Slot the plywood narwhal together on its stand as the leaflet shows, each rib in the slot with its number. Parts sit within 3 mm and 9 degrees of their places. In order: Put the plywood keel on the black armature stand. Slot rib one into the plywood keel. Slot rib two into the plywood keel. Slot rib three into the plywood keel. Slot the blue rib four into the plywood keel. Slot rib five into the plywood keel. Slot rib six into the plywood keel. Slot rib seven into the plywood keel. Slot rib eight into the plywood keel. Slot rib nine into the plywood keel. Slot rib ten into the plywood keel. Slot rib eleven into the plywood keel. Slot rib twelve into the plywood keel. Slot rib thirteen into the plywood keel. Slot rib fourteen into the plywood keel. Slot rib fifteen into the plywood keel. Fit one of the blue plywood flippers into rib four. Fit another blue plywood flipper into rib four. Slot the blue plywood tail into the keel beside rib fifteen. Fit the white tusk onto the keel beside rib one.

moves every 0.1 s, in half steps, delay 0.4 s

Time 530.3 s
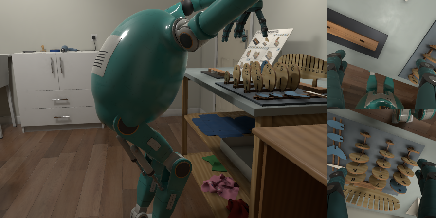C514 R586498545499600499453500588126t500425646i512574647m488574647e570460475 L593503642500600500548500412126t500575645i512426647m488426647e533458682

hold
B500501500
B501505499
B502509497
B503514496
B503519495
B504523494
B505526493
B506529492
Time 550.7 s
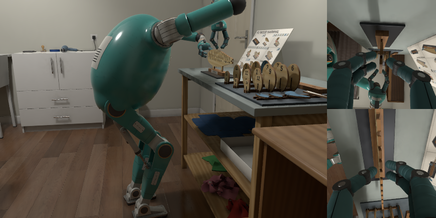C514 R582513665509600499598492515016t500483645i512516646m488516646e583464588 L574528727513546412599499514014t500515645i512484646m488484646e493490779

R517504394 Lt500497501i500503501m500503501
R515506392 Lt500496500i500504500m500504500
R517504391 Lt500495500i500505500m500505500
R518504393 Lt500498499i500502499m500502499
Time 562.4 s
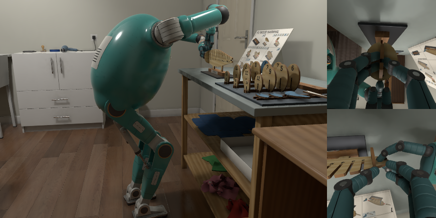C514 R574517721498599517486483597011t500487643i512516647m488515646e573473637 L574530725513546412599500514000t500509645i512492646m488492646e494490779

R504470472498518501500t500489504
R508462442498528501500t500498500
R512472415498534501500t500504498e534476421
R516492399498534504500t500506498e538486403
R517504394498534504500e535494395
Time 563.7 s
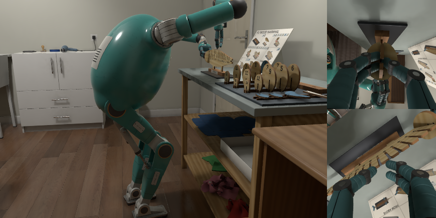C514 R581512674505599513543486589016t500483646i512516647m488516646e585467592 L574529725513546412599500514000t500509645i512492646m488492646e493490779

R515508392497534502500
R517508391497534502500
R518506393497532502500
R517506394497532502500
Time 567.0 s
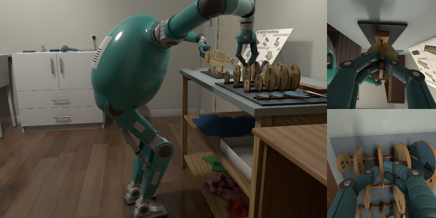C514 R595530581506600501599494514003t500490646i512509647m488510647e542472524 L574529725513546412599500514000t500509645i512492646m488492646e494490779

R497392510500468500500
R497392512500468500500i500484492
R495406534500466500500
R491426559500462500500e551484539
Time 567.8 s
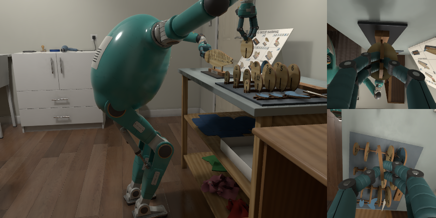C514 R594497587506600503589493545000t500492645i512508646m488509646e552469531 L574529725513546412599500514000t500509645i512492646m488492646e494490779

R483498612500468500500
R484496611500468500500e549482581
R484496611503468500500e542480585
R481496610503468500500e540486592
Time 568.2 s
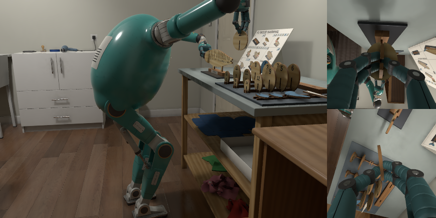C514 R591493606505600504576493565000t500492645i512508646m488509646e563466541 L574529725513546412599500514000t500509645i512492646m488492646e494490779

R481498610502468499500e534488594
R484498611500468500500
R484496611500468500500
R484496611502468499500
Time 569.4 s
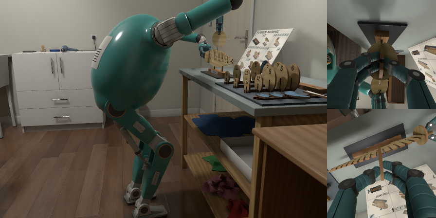C514 R580491682501600506511494599000t500492645i512508646m488509646e578456610 L574529725513546412599500514000t500509645i512492646m488492646e494490779

R490518561502488499500e471508558
R496518535e485508531
R499510516
hold
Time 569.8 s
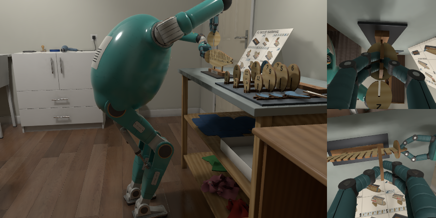C514 R577491702500600506491494599000t500492645i512508646m488509646e572457628 L574529725513546412599500514000t500509645i512492646m488492646e494490779

hold
hold
R502504496500504500500
R502508496502506499500
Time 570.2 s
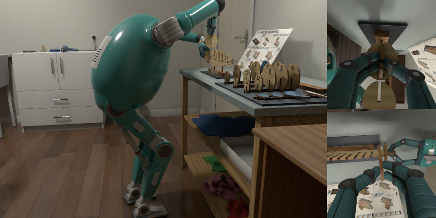C514 R575494712500600507486493599000t500492645i512508646m488509646e567459637 L574529725513546412599500514000t500509645i512492646m488492646e494490779

R502512496502506499500
R502518499
R500530500
R500542500
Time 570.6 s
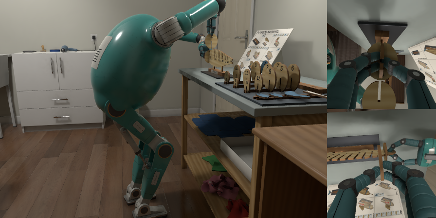C514 R576495711500600507488493599000t500492645i512508646m488509646e568459636 L574529725513546412599500514000t500509645i512492646m488492646e494490779

R502548499
R502546499
R500542500
R500538500
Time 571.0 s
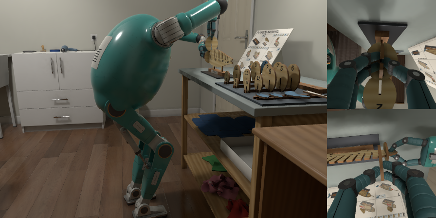C514 R576499711501600508489492599000t500492645i512508646m488509646e570461634 L574529725513546412599500514000t500509645i512492646m488492646e494490779

R502534499
R502528499
hold
hold
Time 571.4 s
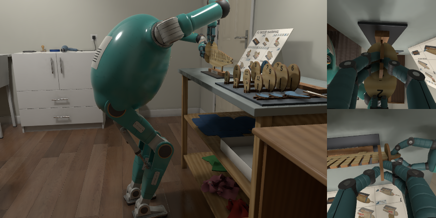C514 R576508711501600508489492599000t500492645i512508646m488509646e573465633 L574529725513546412599500514000t500509645i512492646m488492646e494490779

hold
Rt500510496i500491497m500492497
Rt500501500i500499500m500499500
Rt500499500i500501500m500501500
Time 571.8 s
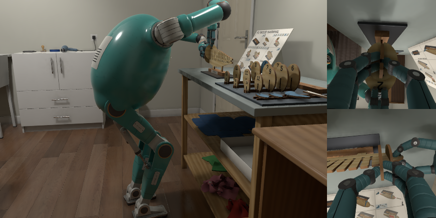C514 R576512711501600508489492599001t500491645i512509646m488509646e574468632 L574529725513546412599500514000t500509645i512492646m488492646e494490779

Rt500498500i500502500m500502500
R500504500t500499499
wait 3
R500486500503498500500t500496500i500504500m500504500
R498464501510496503500t500495501i500505500e501480487
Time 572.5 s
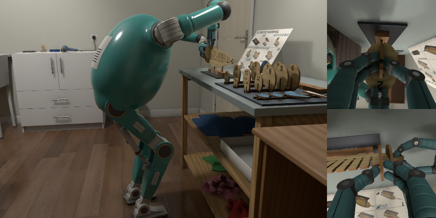C514 R576512711501600508489492599005t500489645i512511646m488512646e574468633 L574529725513546412599500514000t500509645i512492646m488492646e494490779

R497458510512496503500t500495501
R495476521510496503500
R497498522506496501500
R498508511
R500514503
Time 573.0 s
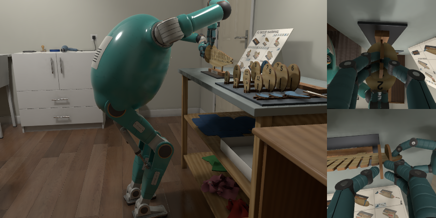C514 R576508711499599512488488598012t500485645i512514646m488514646e574465631 L574529725513546412599500514000t500509645i512492646m488492646e494490779

R500522500
R501534502t500499500
R501544502
R503542500t500497501
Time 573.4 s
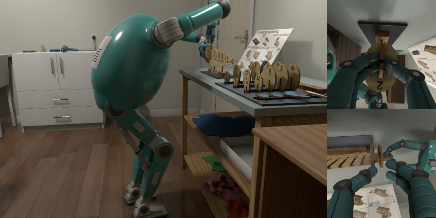C514 R575507714498599516486484598015t500484645i512516647m488515646e574466632 L574529725513546412599500514000t500509645i512492646m488492646e494490779

R502534496
R500524497t500496502
Rt500495502
Rt500493503
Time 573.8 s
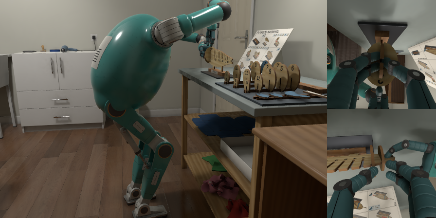C514 R575512715499599516486484598013t500485644i512516647m488515646e575469632 L574529725513546412599500514000t500509645i512492646m488492646e494490779

Rt500492503
Rt500491504
R502504496500504500500t500490504
R504486492500510500500
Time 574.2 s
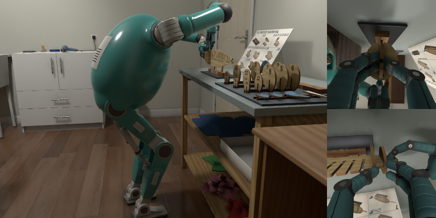C514 R575515714499599516486484598012t500487644i512516647m488515646e576471631 L574529725513546412599500514000t500509645i512492646m488492646e494490779

R508474470498516501500t500490504e507482472
R514470438500526503500t500499500e520474439
R520480411500530503500t500504498
R523492399498530501500t500505498
R523504396497530502500
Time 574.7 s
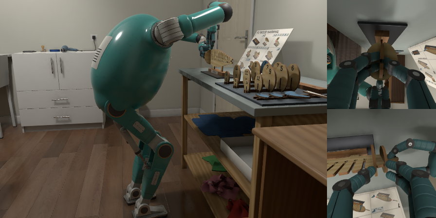C514 R576514713499599515490485598019t500479647i512516647m488516646e576470631 L574529725513546412599500514000t500509645i512492646m488492646e494490779

R523506396497528502500e518498403
R523506396498528501500t500501500e510496399
R523508396498530501500e503496399
R523508396497530502500
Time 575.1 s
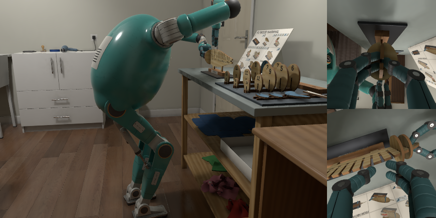C514 R580510693502599515512485598017t500481646i512516647m488516646e581466614 L574529725513546412599499514000t500509645i512492646m488492646e493490779

R523506396497528502500
R523506396497528502500
R523506396497528502500
R523506396498528501500
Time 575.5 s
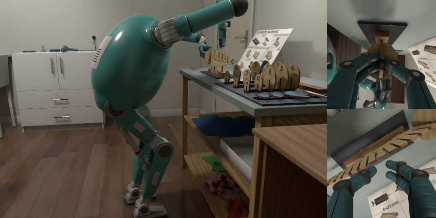C514 R585512671504599514534486593016t500483646i512516647m488516646e584466592 L574529725513546412599500514000t500509645i512492646m488492646e493490779

R523506396498528501500e464502410
R525506398497528502500e459500416
R525506398497530502500
R523508396497530502500
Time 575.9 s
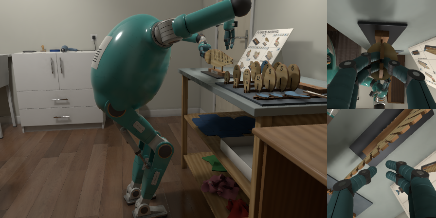C514 R591513645505599511555488583016t500483646i512516647m488516646e579468565 L574529725513546412599500514000t500509645i512492646m488492646e494490779

R523506396498528501500
R523506396498528501500
R523506396498528501500
R523506396497528502500
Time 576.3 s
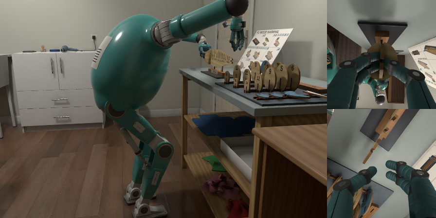C514 R595514625506599509570489570016t500483646i512516647m488516646e572469551 L574529725513546412599500514000t500509645i512492646m488492646e493490779

R523506396496530501500
R523506396497530500500
R523506396498528501500
R525506398498528501500
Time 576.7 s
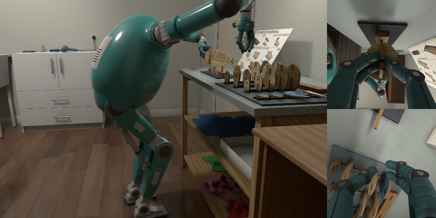C514 R601516600506600506585491552016t500483646i512516647m488516646e557471534 L574529725513546412599500514000t500509645i512492646m488492646e493490779

R525508398498528501500
R523510402497528502500
R521512410496526501500
R517516431497518500500
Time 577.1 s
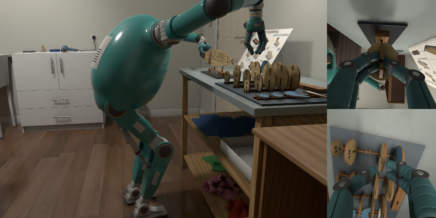C514 R606517577507600504594492532016t500483646i512516647m488516646e546472526 L574529725513546412599500514000t500509645i512492646m488492646e493490779

R508522460
R503518483
R502508496
hold
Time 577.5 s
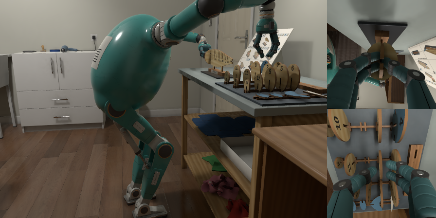C514 R610520558506600501599494515016t500483646i512516647m488516646e540472523 L574529725513546412599500514000t500509645i512492646m488492646e493490779

hold
hold
R500500500
R500502500
R500514500
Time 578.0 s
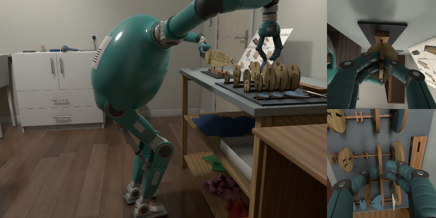C514 R610523556506600501599494514016t500483646i512516647m488516646e540472523 L574529725513546412599500514000t500509645i512492646m488492646e493490779

R497526500t500501500
R497528500t500505498i500497499m500498499
R500522500t500504500i500497500m500497500
R500514500t500505500i500495500m500496500
R500508500
Rt500505500i500496500m500496500
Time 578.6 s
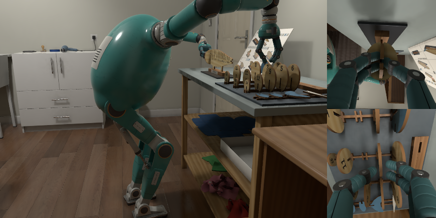C514 R610526556506600501599494514016t500483646i512516647m488515646e539472523 L574529725513546412599500514000t500509645i512492646m488492646e494490779

Rt500505500i500495500m500496500
Rt500505500m500496500
Rt500504498i500497499m500498499
R500498500t500512494i500491496m500491496
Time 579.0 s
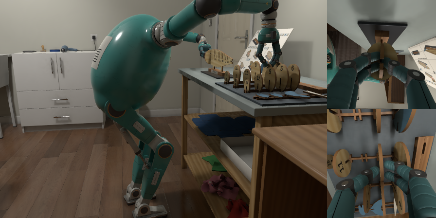C514 R610529556506600501599494514007t500488646i512512646m488512646e539472523 L574529725513546412599500514000t500509645i512492646m488492646e494490779

R500482500t500519489i500485493m500485493e500506497
R501460502502498499500t500521488i500484492m500484492
R501430504502488499500t500521488i500483492m500483492
R496408505500478500500
